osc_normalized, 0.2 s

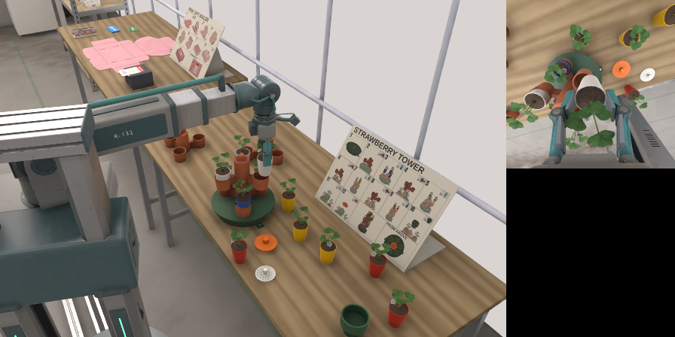R 221 -567 954, 0 0 -100, -100 -4 0, 48. Base. Camera -874 -339 1729, 79 -14 -59, -18 -98 -2

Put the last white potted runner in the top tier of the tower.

[0.036, 0.021, -0.012, -0.002, -0.003, -0.012, 0.05, 0.000, 0.000, 0.000]
